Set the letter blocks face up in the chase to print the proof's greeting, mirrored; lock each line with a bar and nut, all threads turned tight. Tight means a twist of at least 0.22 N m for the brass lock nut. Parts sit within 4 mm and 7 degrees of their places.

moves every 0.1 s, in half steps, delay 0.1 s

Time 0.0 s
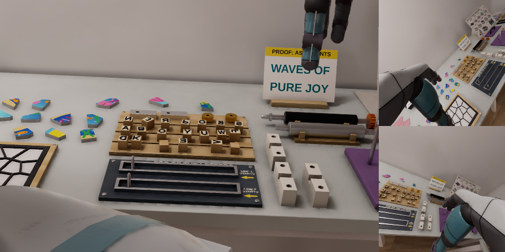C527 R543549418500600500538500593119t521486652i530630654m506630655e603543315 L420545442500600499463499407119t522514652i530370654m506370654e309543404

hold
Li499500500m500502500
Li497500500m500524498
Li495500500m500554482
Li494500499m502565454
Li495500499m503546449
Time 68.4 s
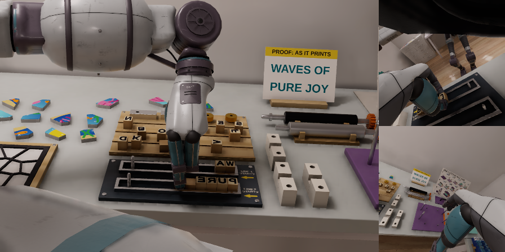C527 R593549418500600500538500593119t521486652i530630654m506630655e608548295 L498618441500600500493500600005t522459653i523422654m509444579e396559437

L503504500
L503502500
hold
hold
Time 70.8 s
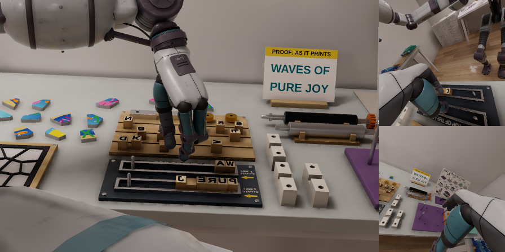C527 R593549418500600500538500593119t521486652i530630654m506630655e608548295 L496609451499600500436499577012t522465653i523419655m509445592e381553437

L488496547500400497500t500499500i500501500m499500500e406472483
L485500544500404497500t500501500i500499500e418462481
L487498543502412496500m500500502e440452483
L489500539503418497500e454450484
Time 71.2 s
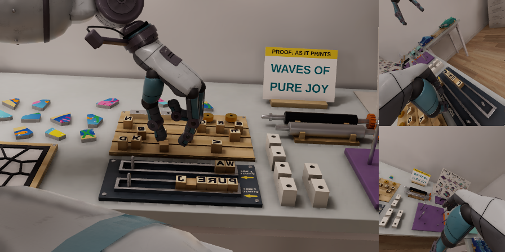C527 R593549418500600500538500593119t521486652i530630654m506630655e608548295 L494608459499600499404499526010t522463653i523420654m508445592e365547434

L490502535502424499500e473448487
L492502533502426499500e484444487
L492500533502428499500
L492500533502428499500e497484497
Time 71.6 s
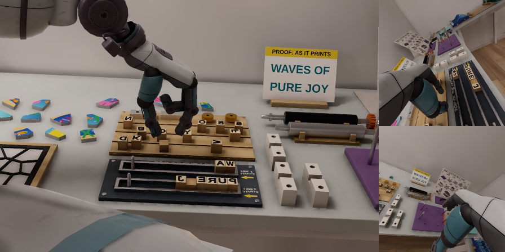C527 R593549418500600500538500593119t521486652i530630654m506630655e608548295 L491608468500600499406499466012t521464653i523419654m509445593e358536431

Re500500500 L490502535502426499500e502534506
L491506539503420500500e508562512
L489506546503410500500e530540514
L488514547501412502500
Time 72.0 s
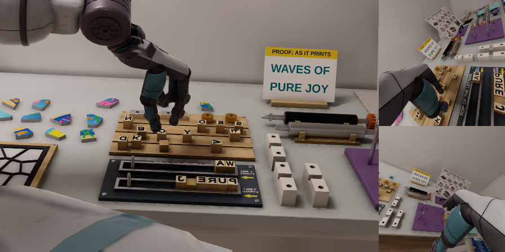C527 R593549418500600500538500593119t521486652i530630654m506630655e608548295 L490608474501600499431499428012t521465653i523419654m509445593e359539432

L491520548501426502500
L490526540503448503500
L494522529
L496516517
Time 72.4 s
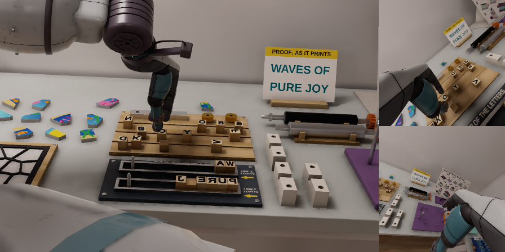C527 R594549418500600500538500593119t521486652i530630654m506630655e608548295 L487612483501600499475499403012t521465653i523419654m509445593e367543434

hold
L498502501
hold
hold
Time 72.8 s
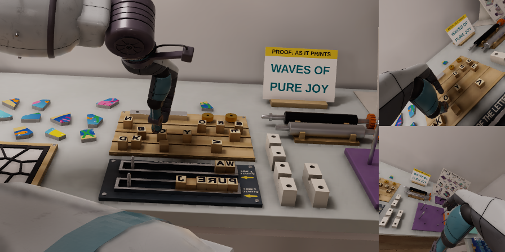C527 R593549418500600500538500593119t521486652i530630654m506630655e608548295 L487614485500600500478500402012t521465653i523419654m509445593e368544434

L498500501500498500500
hold
L500500500
hold
L501504502
L502510506
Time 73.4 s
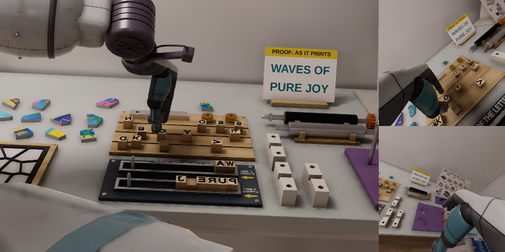C527 R593549418500600500538500593119t521486652i530630654m506630655e608548295 L486614485500600500479500402012t521465653i523419654m509445593e368544434

L502518509e507502502
L502522506
L503520503
L501516502
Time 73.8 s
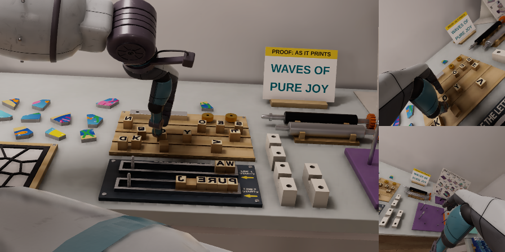C527 R593549418500600500538500593119t521486652i530630654m506630655e608549295 L487617486500600500479500402012t521465653i523419654m509445593e369545435

L500512500t500498500i500502500
L499508498t500496500i500503500
Li500503500
Lt500497500i500504500
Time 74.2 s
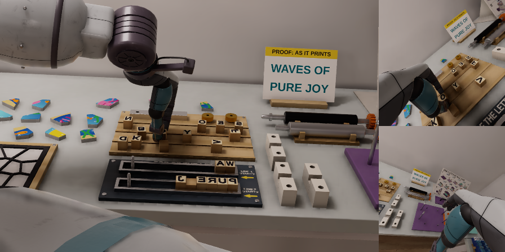C527 R593549418500600500538500593119t521486652i530630654m506630655e608548295 L487619486500600500479500402009t522463653i523421655m509445593e369546435

Lt500499500i500502500m500500499
Lt500495498i501506498m500500497
Lt501490497i502510497m500501496
L500494500t501490497m500500496
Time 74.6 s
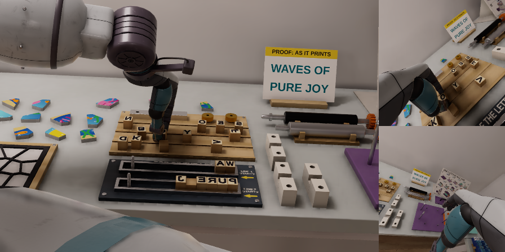C527 R593549418500600500538500593119t521486652i530630654m506630655e608548295 L487619486500600500479500402007t521462653i523422655m509445592e369546435

L500478500t501490498m500500496
L502462490502498499500m500500496
L502450472m500500496e497474497
L506458442500496500500m500500496e497472497
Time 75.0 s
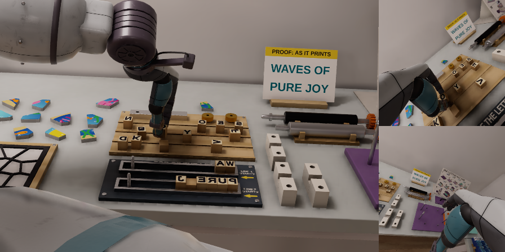C527 R593549418500600500538500593119t521486652i530630654m506630655e608548295 L487616486500600500479500402006t521461653i524423654m509445587e369545435

L510476413500494500500e503474497
L513496392498492501500t502490497m500500496
L514500385498492501500
L513506386498492501500e527494503
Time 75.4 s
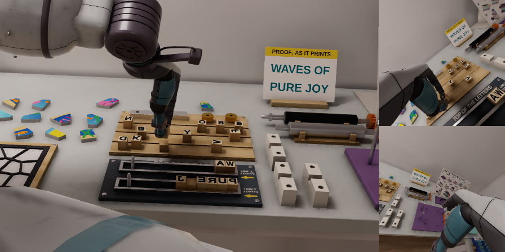C527 R593549418500600500538500593119t521486652i530630654m506630655e608548295 L489610470501600501483501401006t521460653i524423654m509445582e369540434

L514506396498492501500t502491498i501510497m500499498e532492504
L513506410498494501500e532494504
L508514427e530504504
L505514448498498501500e521502503
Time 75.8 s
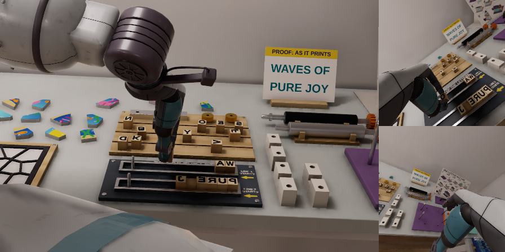C527 R593549418500600500538500593119t521486652i530630654m506630655e608548295 L492610449501600501489501401006t521461653i524423654m509445579e374539435

L504512468
L503506482
hold
L500502497
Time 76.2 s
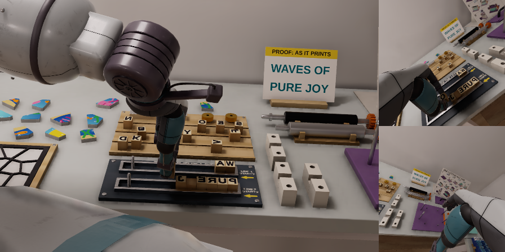C527 R593549418500600500538500593119t521486652i530630654m506630655e608548295 L493612442501600501490501401006t521461653i524423654m509444579e377540435

hold
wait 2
L499506498500504500500
L499514498498506501500
L497520500
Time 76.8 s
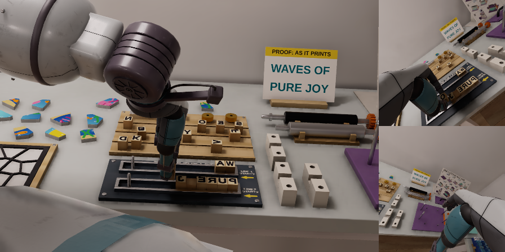C527 R593549418500600500538500593119t521486652i530630654m506630655e608548295 L493613441500600500489500401006t521461653i524423654m509444579e377540435

L500522500
L500520500
L503516500t503490497
L503510500
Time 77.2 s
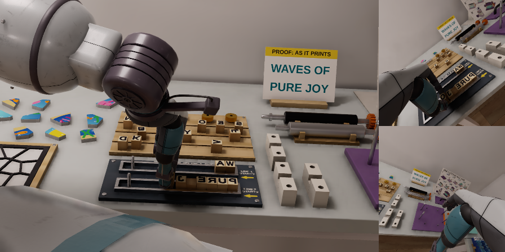C527 R593549418500600500538500593119t521486652i530630654m506630655e608548295 L492617441500600500487499401006t521461653i524423654m509444579e377543436

L504510502
hold
L503502500
hold
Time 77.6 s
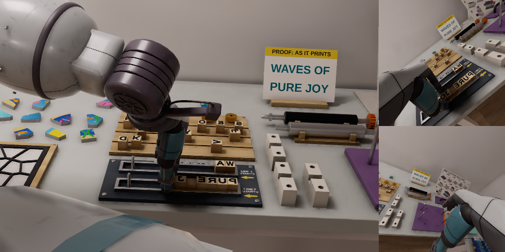C527 R593549418500600500538500593119t521486652i530630654m506630655e608548295 L493619441500600499487499401007t522461653i524423654m509444579e378544436

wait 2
Lt501495499i501504499
Lt500499500i500501500
Lt500501500i500499500
hold
Lt500501500i500499500
Lt500501500i500499500
Lt500503500i499497500
Li500498500
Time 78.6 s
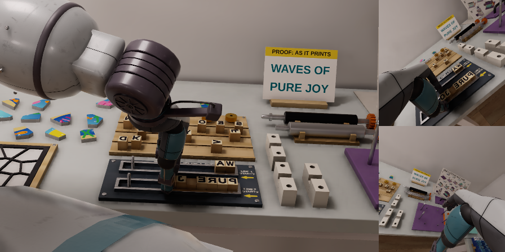C527 R593549418500600500538500593119t521486652i530630654m506630655e608548295 L493619441500600500487500401010t522463653i524421654m509444579e378544436

Lm500501503
Lt500501500i500499500m500501508
L500492500t500501500i500498500m500502509
L499480498503500500500m500500508e499484498
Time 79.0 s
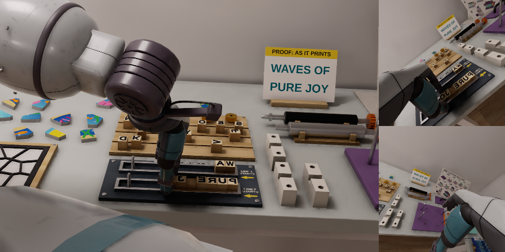C527 R593549418500600500538500593119t521486652i530630654m506630655e608548295 L493619441500600500487500401013t522466653i523419654m509445581e378544436

L502466511t500501500m500500506e500476497
L506458532500496500500m500500503e500474497
L511462562500492500500i499499500m500500503e506480498
L516478589500488500500t500497500i500502500m500499501e508492501
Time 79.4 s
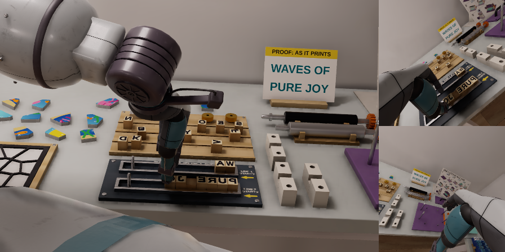C527 R593549418500600500538500593119t521486652i530630654m506630655e608548295 L493615442500600501487501401014t522466653i523417654m509446591e378540436

L519494605500486500500t500500501i499500500m500499501e518506503
L520502609500486500500t500499500e527508503
L520498607502486499500t500495499i500505499m500500499e531502502
L518502598502486499500t500499500i500499500m499500500e531506502
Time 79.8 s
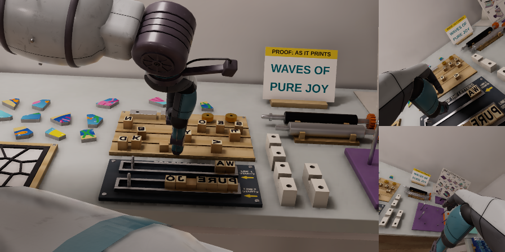C527 R593549418500600500538500593119t521486652i530630654m506630655e608548295 L497610463500600500497500400014t522466653i523417654m509445593e382540436

L515506585502488499500t500497499i500503499m500500499
L512512566t500503501i500499501m500500501
L509516548503496500500
L505512530
